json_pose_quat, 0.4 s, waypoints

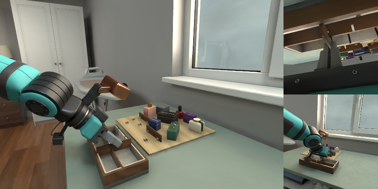R 713 -28 58, 66 15 -73, -22 98 0, 3. Camera 685 -452 297, 24 94 -23, 97 -26 -3
{"arm": {"position": [0.713, -0.028, 0.058], "rotation": [0.362, -0.103, 0.926, 0.038], "gripper": 0.003}}

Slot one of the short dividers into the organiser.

{"arm": {"position": [0.713, -0.028, 0.046], "rotation": [0.359, -0.106, 0.927, 0.038], "gripper": 0.000}}
